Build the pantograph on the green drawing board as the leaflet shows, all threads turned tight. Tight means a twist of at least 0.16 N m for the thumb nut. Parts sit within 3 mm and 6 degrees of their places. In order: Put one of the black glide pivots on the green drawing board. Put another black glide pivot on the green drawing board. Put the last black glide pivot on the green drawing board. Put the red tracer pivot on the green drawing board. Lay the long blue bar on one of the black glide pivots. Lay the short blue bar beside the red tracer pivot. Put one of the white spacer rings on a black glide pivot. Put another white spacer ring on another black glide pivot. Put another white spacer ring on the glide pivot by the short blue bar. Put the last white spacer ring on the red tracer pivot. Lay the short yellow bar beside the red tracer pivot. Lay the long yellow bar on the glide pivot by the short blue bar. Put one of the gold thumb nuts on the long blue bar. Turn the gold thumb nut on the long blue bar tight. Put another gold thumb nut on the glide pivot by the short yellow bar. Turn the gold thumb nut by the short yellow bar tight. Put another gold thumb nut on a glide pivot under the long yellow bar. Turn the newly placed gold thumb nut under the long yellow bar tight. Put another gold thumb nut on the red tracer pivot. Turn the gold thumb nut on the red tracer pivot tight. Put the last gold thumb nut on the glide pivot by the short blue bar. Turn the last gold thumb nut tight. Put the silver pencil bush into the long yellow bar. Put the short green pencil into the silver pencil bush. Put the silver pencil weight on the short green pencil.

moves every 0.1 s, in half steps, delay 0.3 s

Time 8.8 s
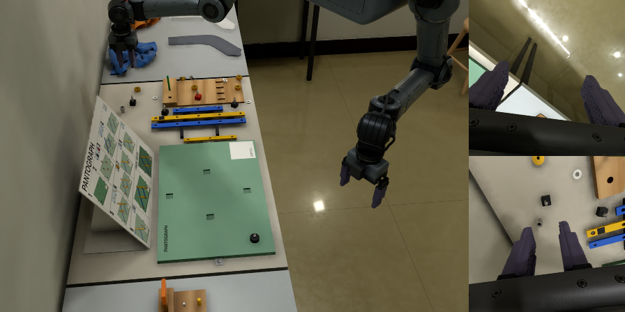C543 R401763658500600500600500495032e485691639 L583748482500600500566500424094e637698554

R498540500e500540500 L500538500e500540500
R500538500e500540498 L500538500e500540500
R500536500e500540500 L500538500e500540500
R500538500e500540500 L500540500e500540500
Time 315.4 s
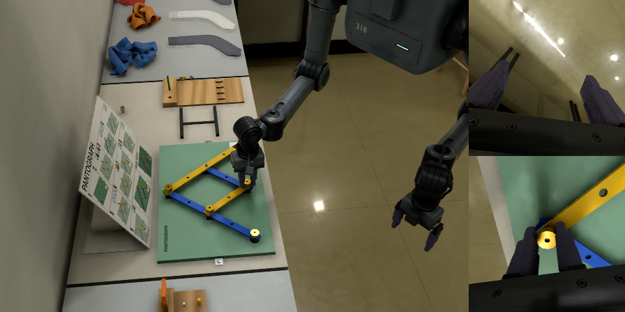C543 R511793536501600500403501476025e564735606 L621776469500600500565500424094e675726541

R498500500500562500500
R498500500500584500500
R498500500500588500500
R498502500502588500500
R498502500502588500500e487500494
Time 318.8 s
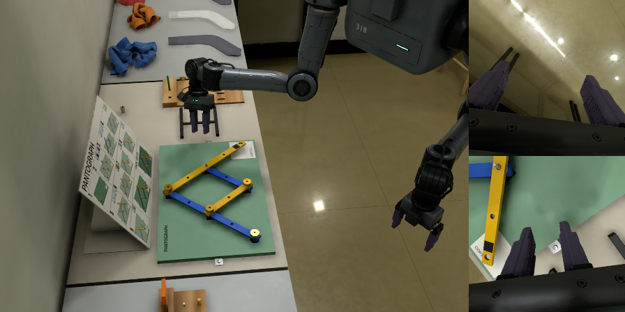C543 R469785593502591458407517533033e551731588 L621776469500600500565500424094e675727541

R458494555468478520500
R472496538478484515500
R488498518489492507500
hold
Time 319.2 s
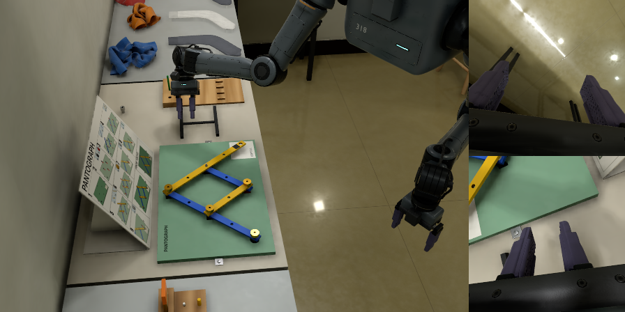C543 R456783610503574433400508504033e525722596 L620776469500600500565500424094e675727541

hold
hold
hold
hold
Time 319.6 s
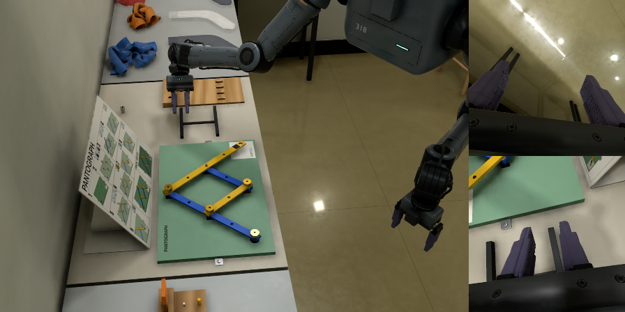C543 R452783615504566425400501496033e517718603 L620776469500600500565500424094e675727541

R498500500
hold
hold
hold
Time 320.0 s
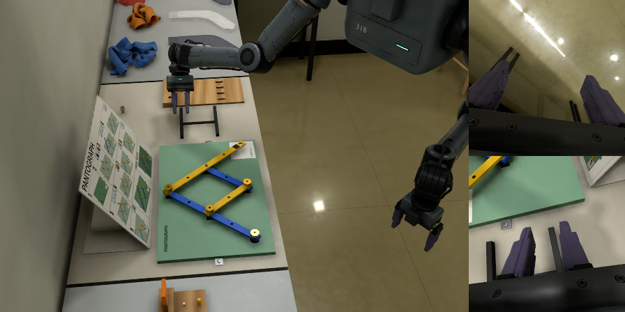C543 R452783615503567425400501496033e517718603 L620776469500600500565500424094e675727541

B499499500
B496495500
B491487500
R501500506 B485478500
B479471500
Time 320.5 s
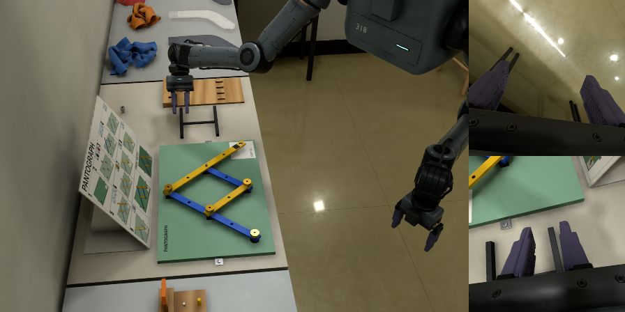C543 R452783615503567425400501496033e517718603 L620776469500600500565500424094e675727541

B474464500
B470458500
B467453500
B465450500
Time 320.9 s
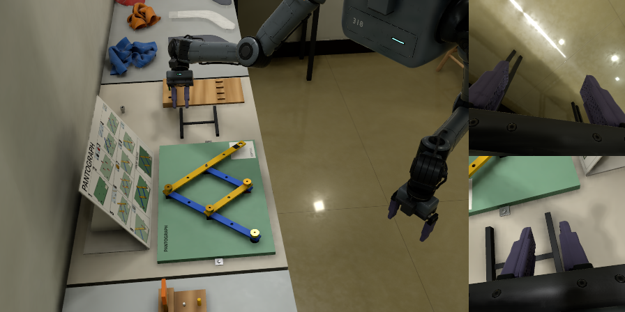C543 R451783625503567425400501496033e516718614 L619776480500600500565500424094e674727552

B463448500
B462447500
B462447500
B464449500
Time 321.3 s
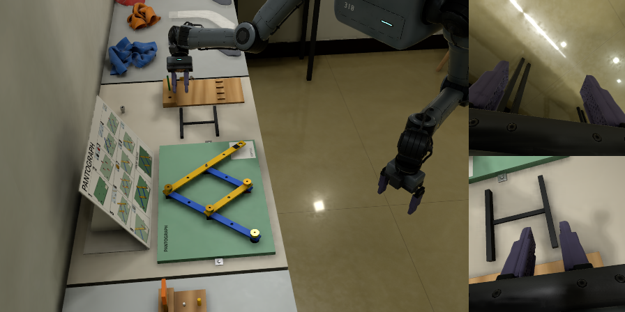C543 R449783651503567425400501496033e514718639 L617776505500600500565500424094e671727577

B466453500
B469458500
B473462500
B478469500
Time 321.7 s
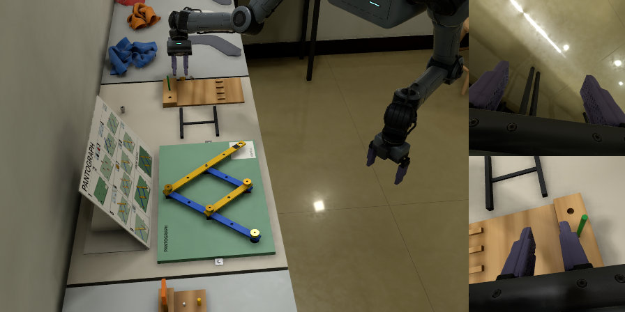C543 R446783680503567426400501496033e511718668 L614776535500600500565500424094e669727606

B483476500
B489485500
B495493500
hold
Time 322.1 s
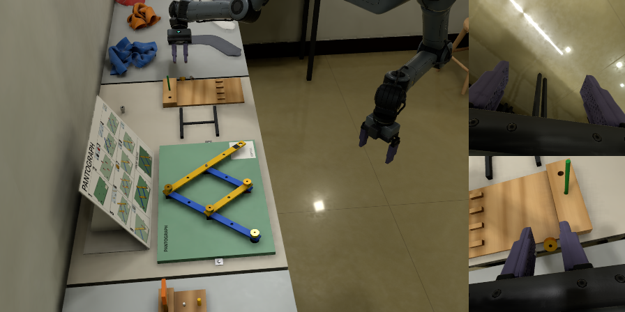C543 R444783701503567426400501496033e509718689 L612776556500600500565500424094e667727627

hold
hold
hold
hold
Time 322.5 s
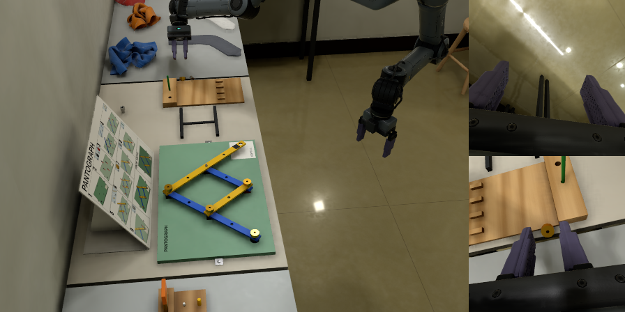C543 R444783706503567425400501496033e509718694 L612776561500600500565500424094e666727632

hold
hold
hold
hold
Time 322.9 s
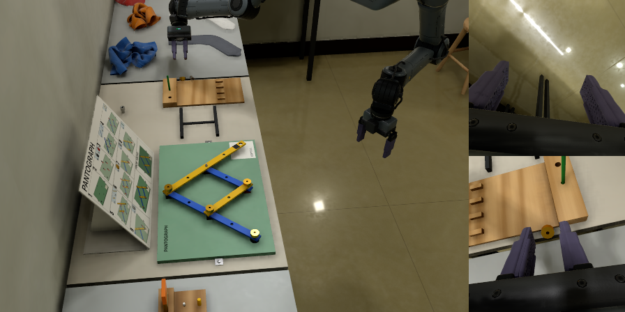C543 R444783706503567425400501496033e509718694 L612776560500600500565500424094e666727632

R500502500
R502516498
R504532498
R508544497
R508550497
R506542497
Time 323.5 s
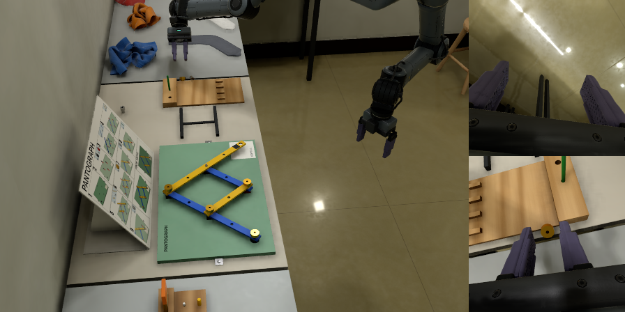C543 R444785706503567425400501496033e509718695 L612776560500600500565500424094e666727632

R504530498
R502518498
hold
hold
